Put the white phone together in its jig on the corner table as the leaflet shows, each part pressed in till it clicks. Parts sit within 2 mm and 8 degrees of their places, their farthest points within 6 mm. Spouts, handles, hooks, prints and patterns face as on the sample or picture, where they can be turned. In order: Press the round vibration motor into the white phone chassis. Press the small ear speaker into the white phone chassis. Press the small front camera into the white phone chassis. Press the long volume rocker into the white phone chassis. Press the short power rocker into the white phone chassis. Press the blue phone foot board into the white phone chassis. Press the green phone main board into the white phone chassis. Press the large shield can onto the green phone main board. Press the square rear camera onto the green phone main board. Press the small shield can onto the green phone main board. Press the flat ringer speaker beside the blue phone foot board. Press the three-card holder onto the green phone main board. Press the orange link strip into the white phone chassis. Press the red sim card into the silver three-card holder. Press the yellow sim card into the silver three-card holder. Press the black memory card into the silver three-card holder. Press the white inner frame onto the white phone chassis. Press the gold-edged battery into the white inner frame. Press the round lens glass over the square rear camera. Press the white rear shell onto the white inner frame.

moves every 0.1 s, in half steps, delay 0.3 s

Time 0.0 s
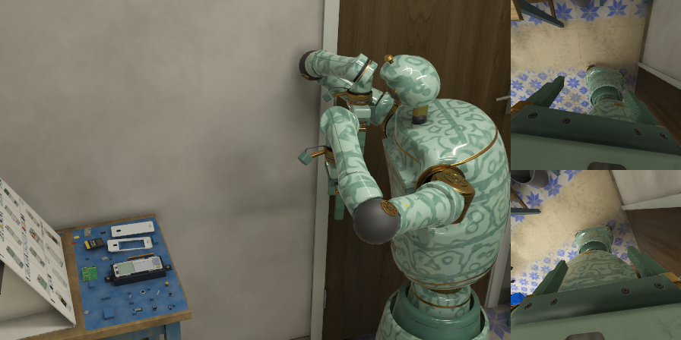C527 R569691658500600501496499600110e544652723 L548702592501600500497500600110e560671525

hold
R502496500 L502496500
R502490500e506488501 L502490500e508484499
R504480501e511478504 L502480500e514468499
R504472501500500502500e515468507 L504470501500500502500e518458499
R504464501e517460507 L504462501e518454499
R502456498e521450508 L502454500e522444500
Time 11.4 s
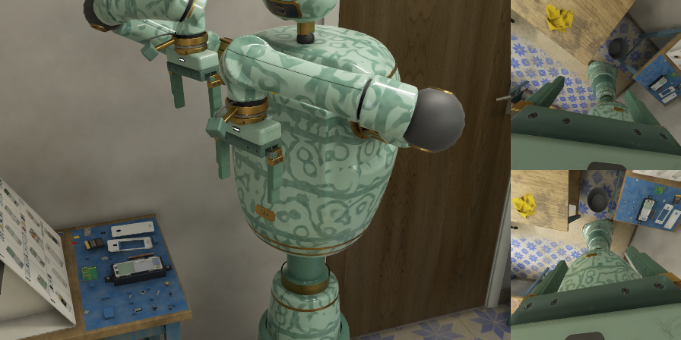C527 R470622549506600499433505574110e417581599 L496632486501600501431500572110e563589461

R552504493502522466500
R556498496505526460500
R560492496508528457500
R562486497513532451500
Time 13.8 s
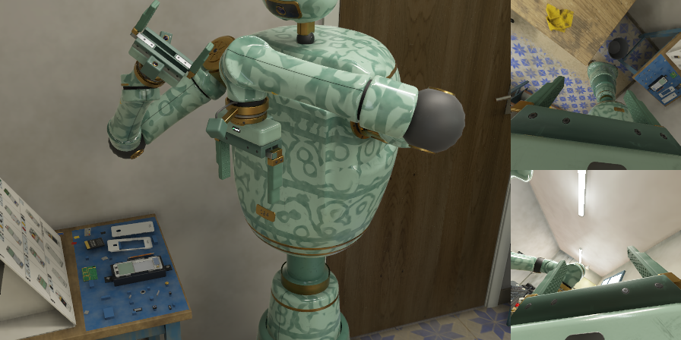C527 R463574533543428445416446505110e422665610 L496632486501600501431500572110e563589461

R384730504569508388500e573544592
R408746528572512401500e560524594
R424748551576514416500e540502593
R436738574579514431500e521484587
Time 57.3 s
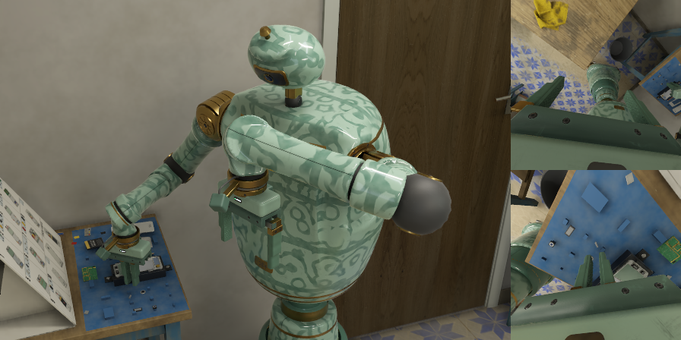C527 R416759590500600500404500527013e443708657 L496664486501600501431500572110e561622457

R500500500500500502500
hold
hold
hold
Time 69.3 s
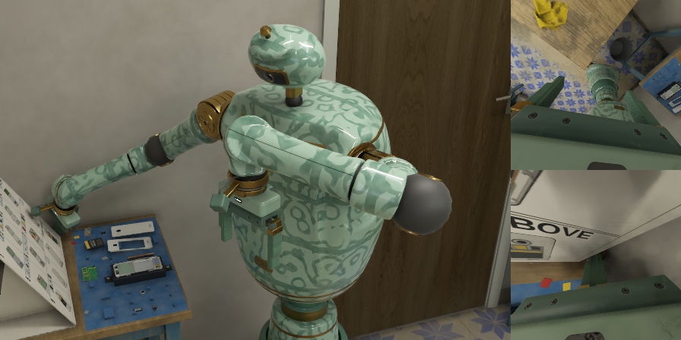C527 R343766667461586534435449556000e432695661 L497664486501600501431500572110e561621457

R526510490
R520510481
R514510476
R512510476
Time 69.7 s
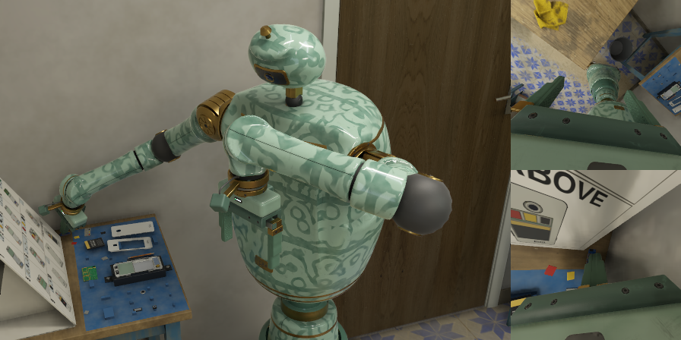C527 R349766667461586533435449556000e436694666 L497664486501600501431500572110e561621457

R510508477
R509506481
R507506485
R506504489
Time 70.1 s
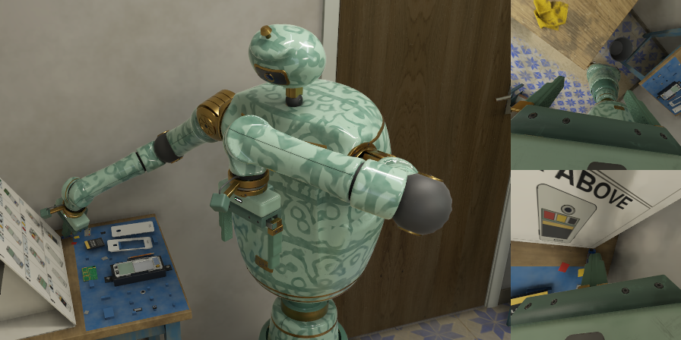C527 R351766663461586534435449556000e437695666 L497664486501600501431500572110e561621457

hold
hold
hold
R500492498496502499500
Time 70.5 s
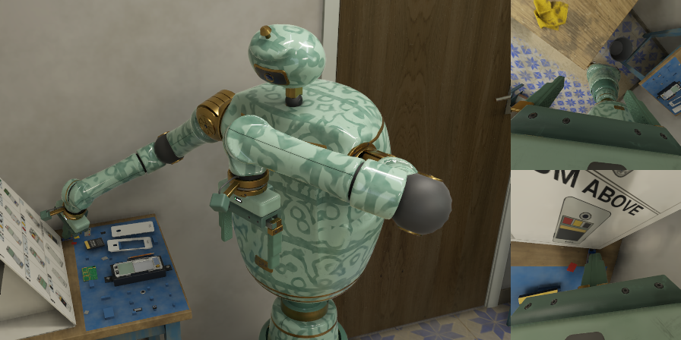C527 R352766661462586533434449556000e438695666 L497664486501600501431500572110e561621457

R500480498492506497523
R500478498481516491500
R502486498472528485500
R503490496468532484500
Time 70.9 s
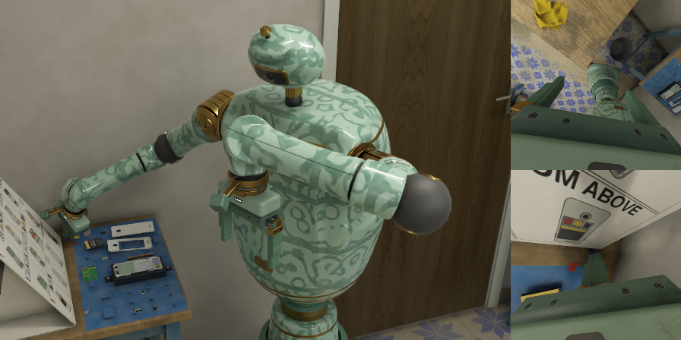C527 R352766660463587532435451558000e438695666 L496664486501600501431500572110e561621457

R503492496469534482500
R503492496469534478500
R503492496471534479500
R503494494476532477500
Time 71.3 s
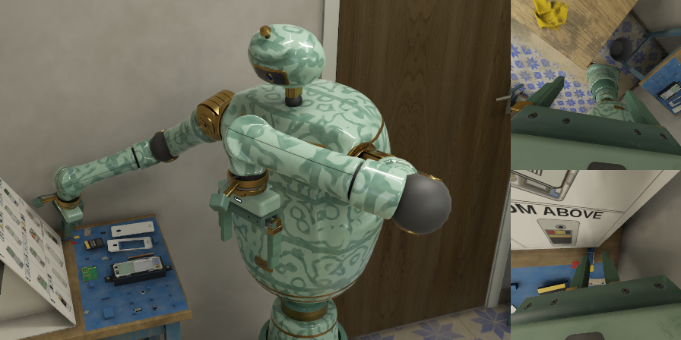C527 R352763660477595520444470577023e435694665 L496664486501600501431500572110e561621457

R503494496479530480500
R503494496488520488500
hold
R502500500500500498500
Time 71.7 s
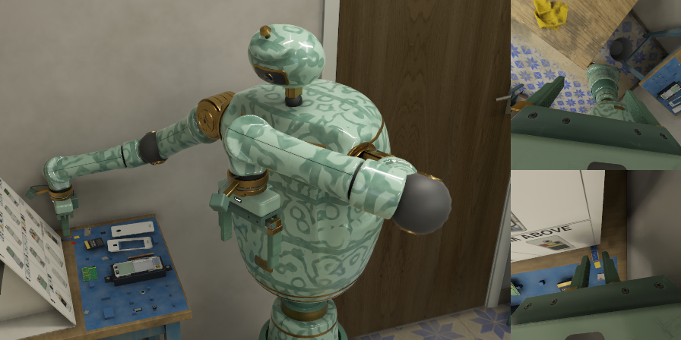C527 R353761659495600504462494592023e428692659 L496664486501600501431500572110e561621457

R502500502
hold
hold
hold
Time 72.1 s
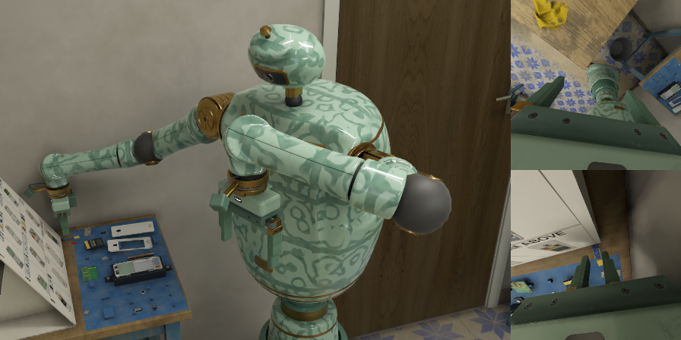C527 R353761659499600501467499594023e425691656 L497664486501600501431500572110e561621457

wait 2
R500516500
R500530502
R500532500
R500526500500498500500
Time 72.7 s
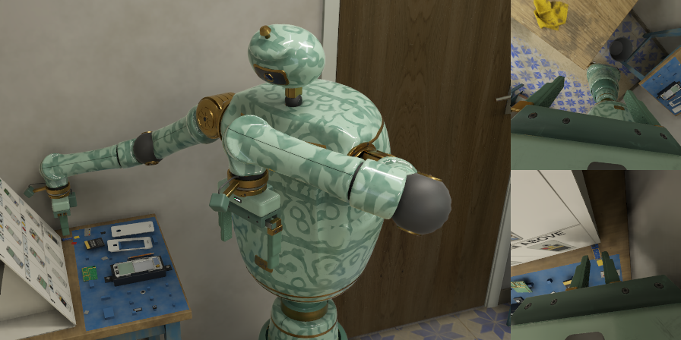C527 R353761660499600501467499594023e425691656 L496664486501600501431500572110e561621457

R500516500
R502510500
hold
R502504500500500500488
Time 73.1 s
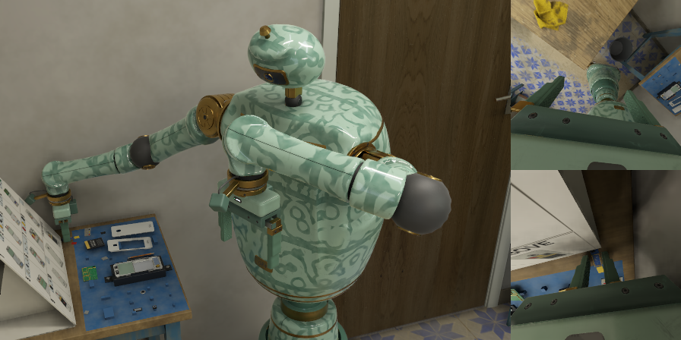C527 R353767660499600501467499594023e423692652 L496664486501600501431500572110e561621457

hold
hold
hold
R502500500
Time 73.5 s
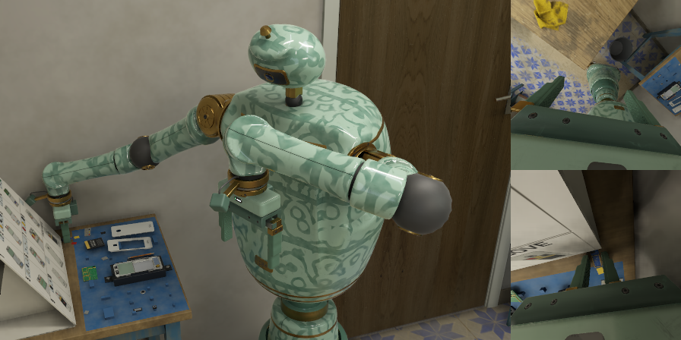C527 R353767660499600500466499594013e422692652 L497664486501600501431500572110e561621457

R504480501
R509456497500504500500
R531438485500520502500
R558438472500536500500
R580458459500548500500
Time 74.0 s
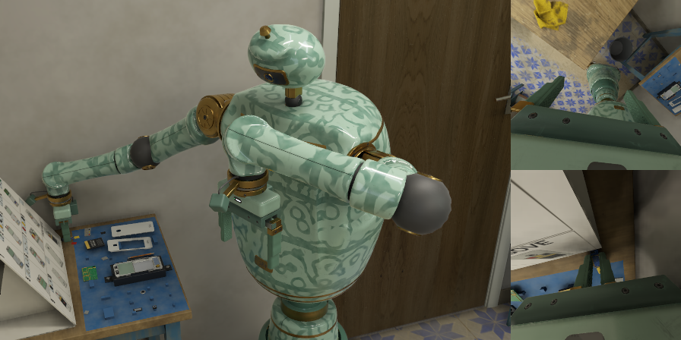C527 R353766660499600500466499594013e423692653 L496664486501600501431500572110e561621457

R589480455498554500500
R596494452498556498500e570514541
R596498452498560498500e565516532
R596500450498562498500e562512527
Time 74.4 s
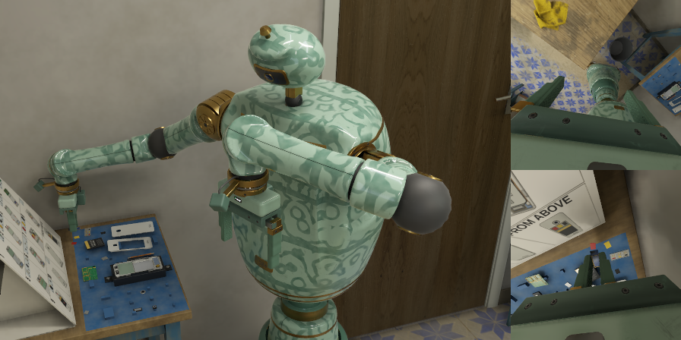C527 R363755653498600501487499599013e435692667 L497664486501600501431500572110e561621457

R598500450498562498500e559508523
R596500452500562500500
R596500452500562500500
R596500450498562498500
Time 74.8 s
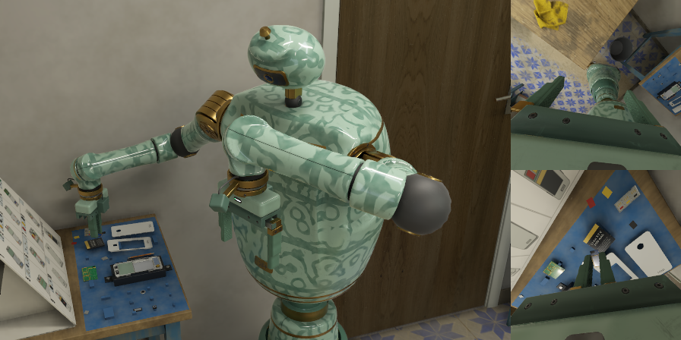C527 R383755643499600500529500596013e450694675 L496664486501600501431500572110e561622457

R596500450498560498500e548510506
R596502452498556500500
R592502453500552500500
R580506459500544498500
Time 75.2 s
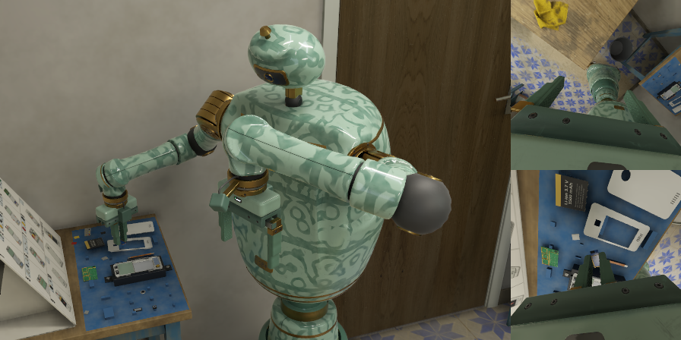C527 R403755633499600500567500574013e461695679 L496664486501600501431500572110e561621457

R565510467498534498500
R543514477498522500500
R524516488500512500500
R511512494
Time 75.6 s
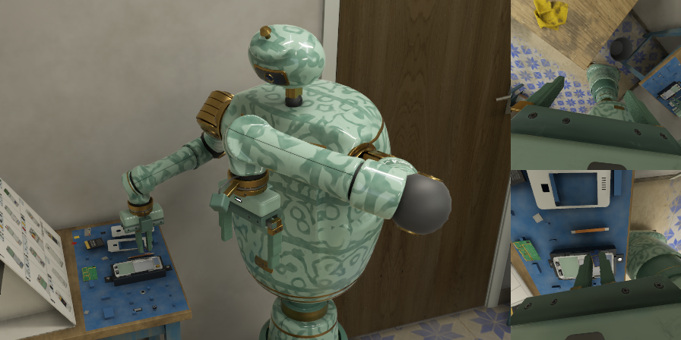C527 R422756623499600500590500545013e470697679 L497664486501600501431500572110e561621457

R502504498
hold
hold
hold
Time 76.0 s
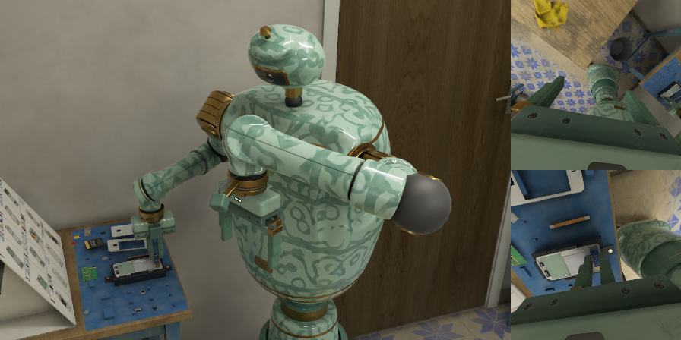C527 R428759620500600500594500534013e474700677 L497664486501600501431500572110e561622457

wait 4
R500504502
R497510504e509508494
R500512502
R500508502
R500504500
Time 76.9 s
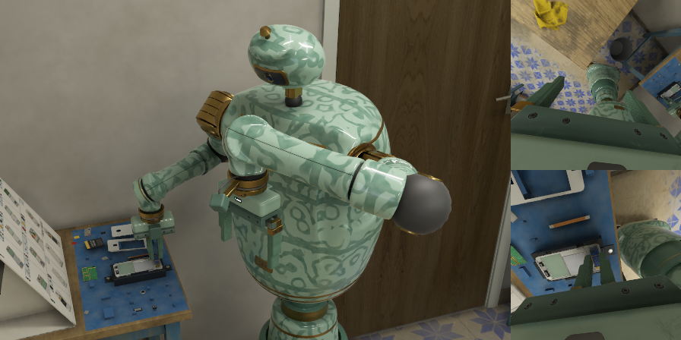C527 R428759620500600500594500535013e474700677 L496664486501600501431500572110e561622457

R500502500498500500505
hold
hold
hold
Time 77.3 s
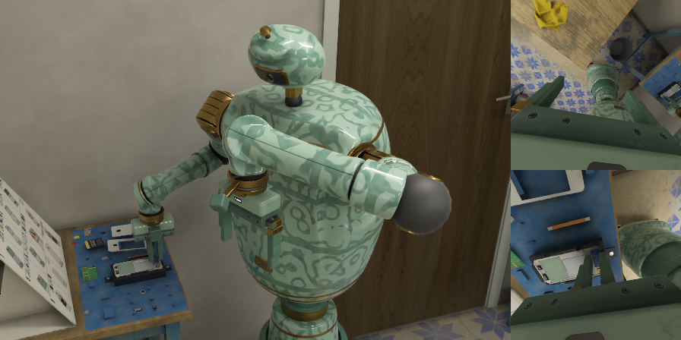C527 R428761620500600500594500535013e475701676 L496664486501600501431500572110e561621457

R502500500
R502492500
R500486500
R498490498
R499498496
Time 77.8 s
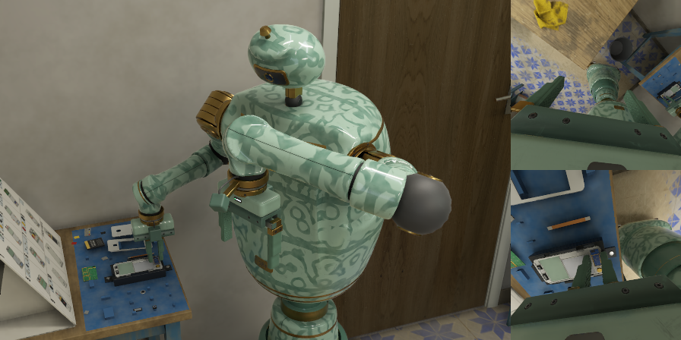C527 R428761620500600499594500535018e475701676 L496664486501600501431500572110e561621457

R499500496
hold
hold
R500500500500500500481
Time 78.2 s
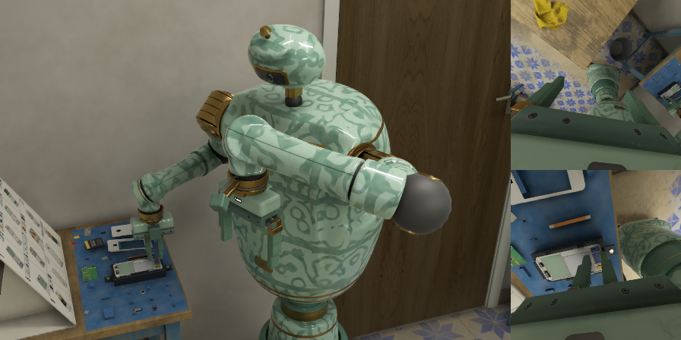C527 R428759620500600499594500535018e474701677 L496664486501600501431500572110e561621457

hold
hold
hold
hold
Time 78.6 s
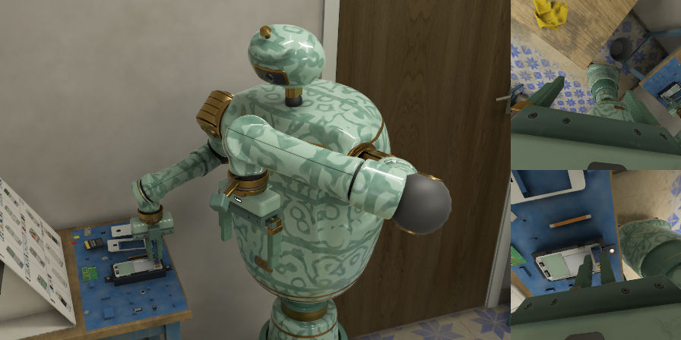C527 R428759619500600499594500535000e474701676 L496664486501600501431500572110e561621457

R502510502
R502522502
R500530500
R500530500
R500532500
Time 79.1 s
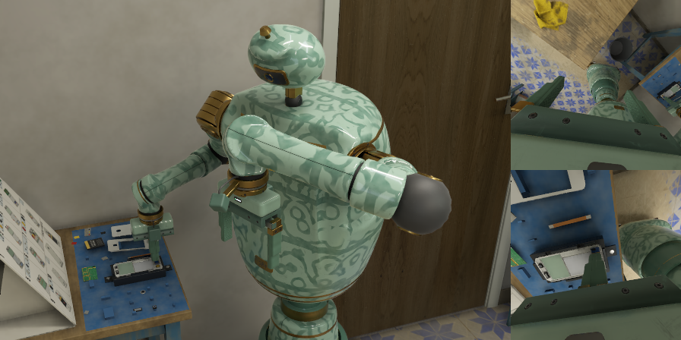C527 R428761620500600499594500535000e474701676 L496664486501600501431500572110e561621457

R500530500
R500518500
R500506500
R500502500
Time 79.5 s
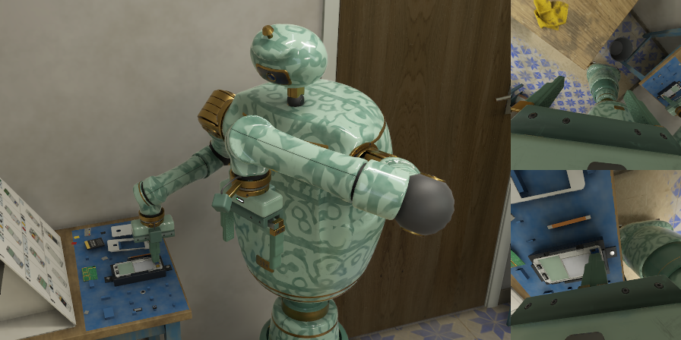C527 R428761620499600500594501535000e475702676 L497664486501600501431500572110e561621457

hold
hold
hold
R490490498500488500500
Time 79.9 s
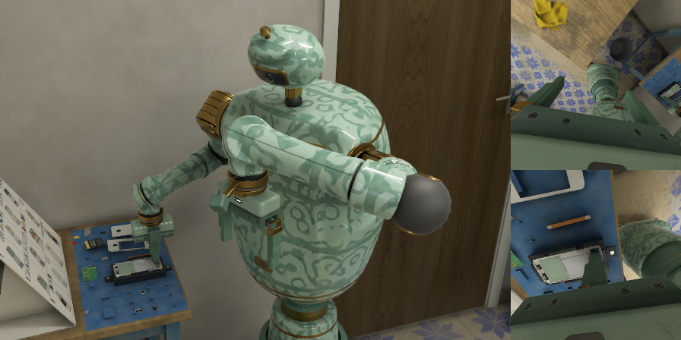C527 R428761620500600500594500535000e475701676 L496664486501600501431500572110e561622457

R478478496502472500540
R468476494502452500540e453488504
R463486493502438500533
R461494493504430501500
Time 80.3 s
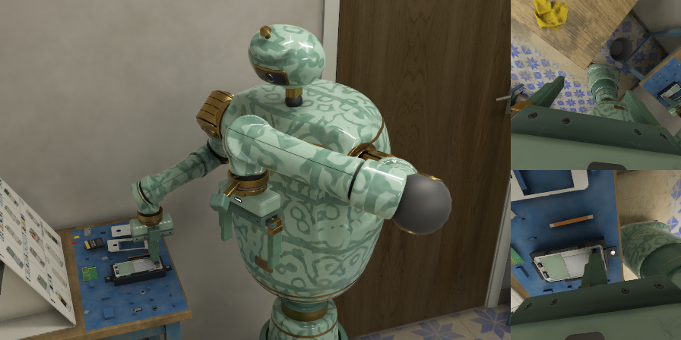C527 R427760619500600500592500540000e474701676 L497664486501600501431500572110e561621457

R463496491504428501500
R465498494504428501500e456490494
R465498494504428499500e463492493
R467498494504426499500e463490491
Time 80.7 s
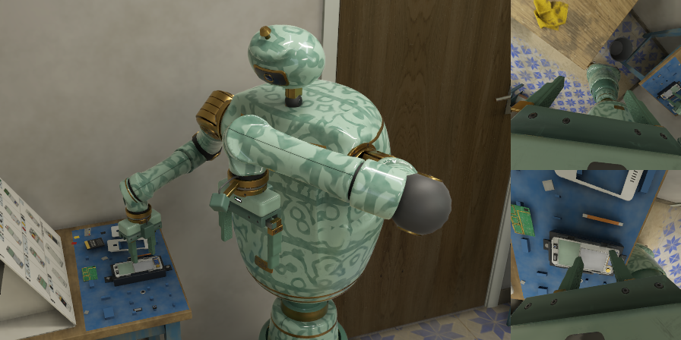C527 R419757618499600502565499576048e463698677 L496664486501600501431500572110e561622457

R467498494504426499500e463490491
R469500492504428499500e465490492
R469500492505428497500e465490490
R468498494505428497500e468492488
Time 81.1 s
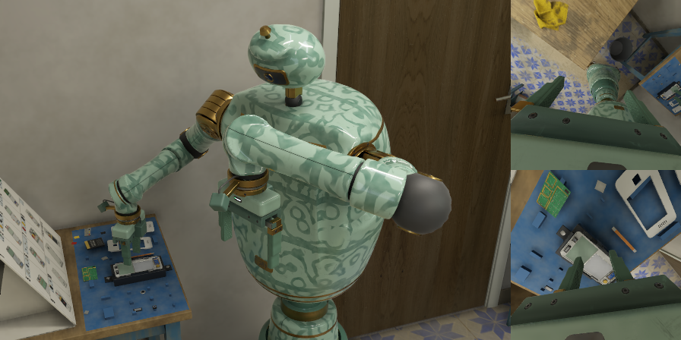C527 R412757617497600505517496598048e454696675 L496664486501600501431500572110e561621457

R468498494505428497500e470492488
R468500494507428497500e470492488
R467500494507428497500e472494487
R467500494507428495500e474496485
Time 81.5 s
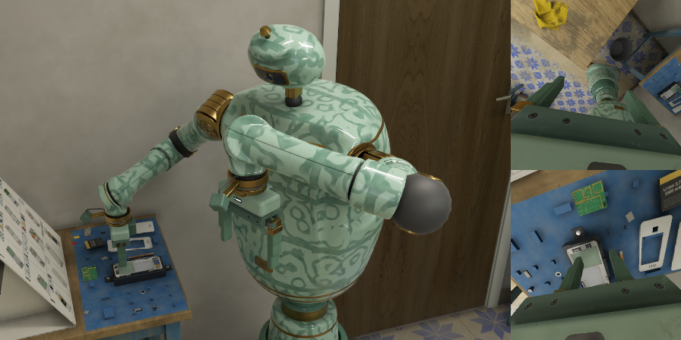C527 R405757616496600507465492594048e446694673 L496664486501600501431500572110e561621457

R467498494507428495500e474496485
R467500494507426495500e476498486
R467500494507426495500e478500484
R467500494507428493500e479500482
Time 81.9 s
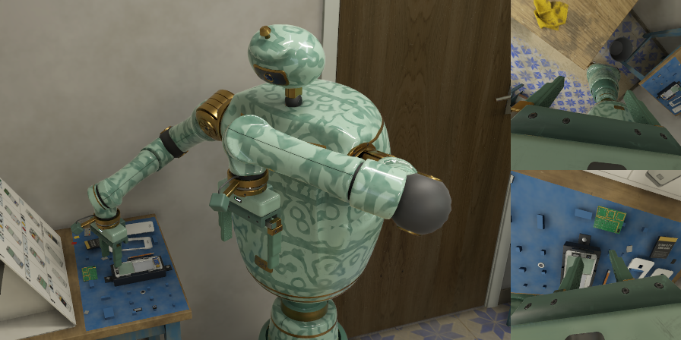C527 R398757615495599510423490563048e440693670 L496664486501600501431500572110e561621457

R465502494507428493500e480502478
R463506491507428493500e482506476
R463508491507430493500e484510475
R470512495505444495500
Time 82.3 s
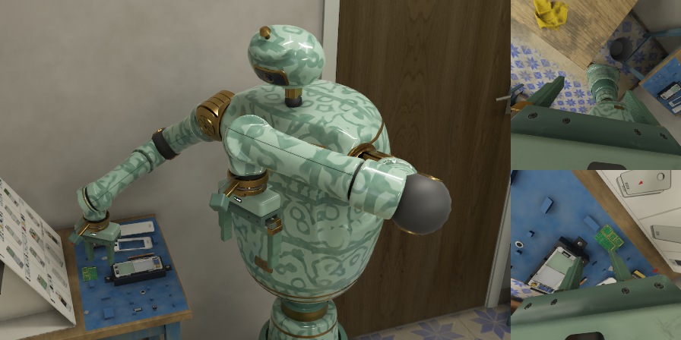C527 R390757614494599512401492515048e435692667 L496664486501600501431500572110e561622457

R480514496505460497500
R490510498502478498500
hold
hold
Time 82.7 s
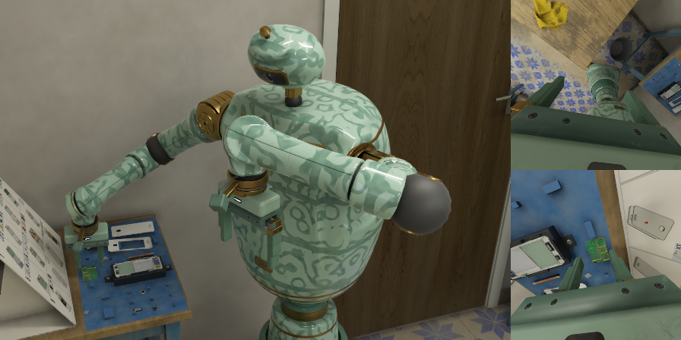C527 R383760612492599514405497470048e432694662 L496664486501600501431500572110e561621457

hold
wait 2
Re516522493
R502500500e529544485
R504502503e536552478
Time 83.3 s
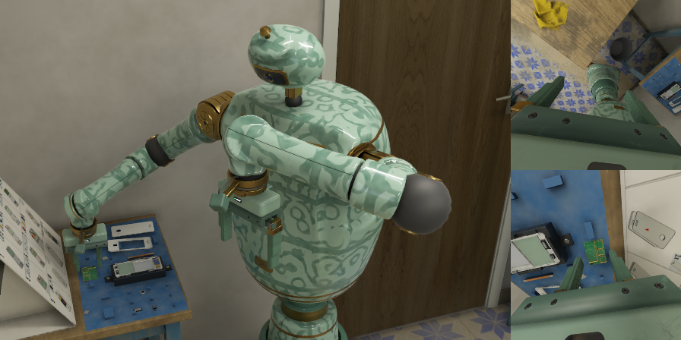C527 R382760612492599514407498464048e431695661 L496664486501600501431500572110e561621457

Re535548474
hold
Re508514489
hold
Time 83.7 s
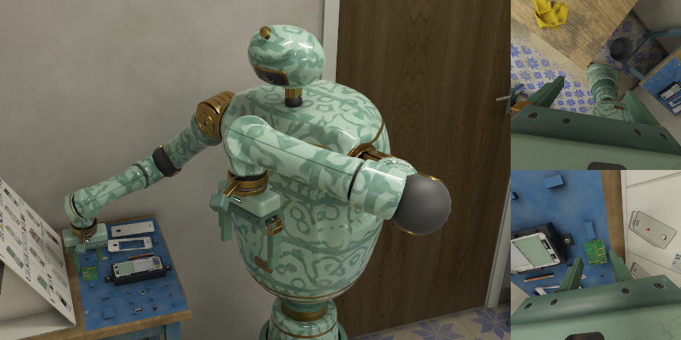C527 R382760612492599514407497464048e436702658 L496664486501600501431500572110e561622457

hold
hold
hold
hold
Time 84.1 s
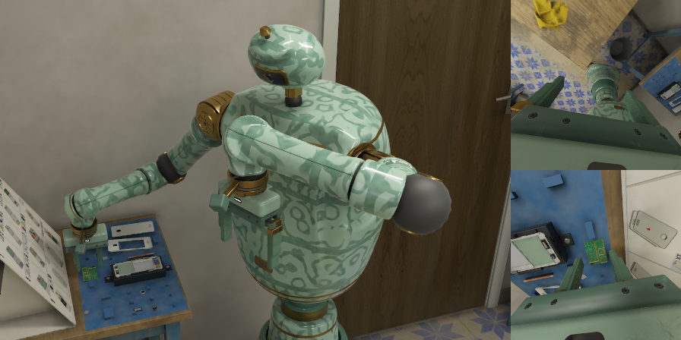C527 R382760612492599514407497464048e439706656 L496664486501600501431500572110e561622457

hold
R500514502504502501500
R497530504506504501500
R497532504
R497524504
R499516504
R502508502
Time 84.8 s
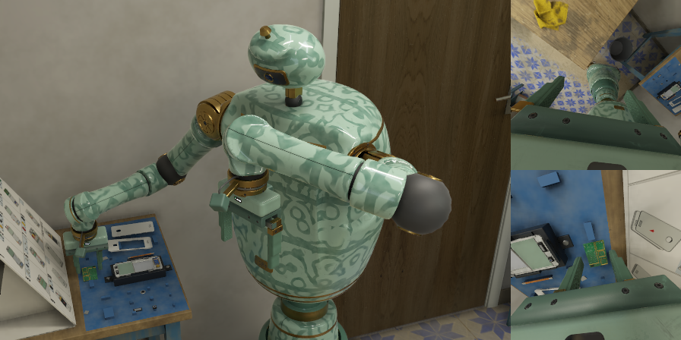C527 R382764612492598516406498466048e439707654 L496664486501600501431500572110e561621457

R502504502
R500500500
hold
hold
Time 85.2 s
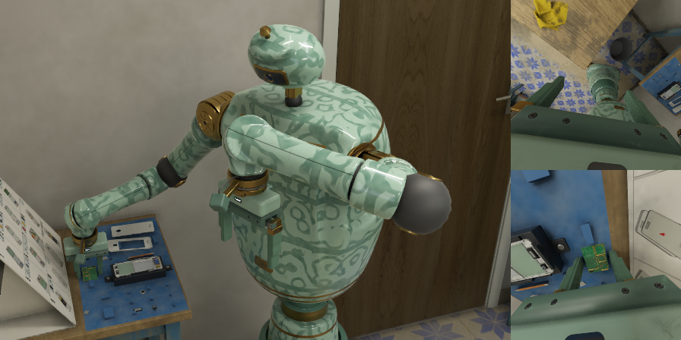C527 R382767613492598517406498466048e440708653 L496664486501600501431500572110e561621457

R500500500500500500488
hold
hold
hold
R500496500
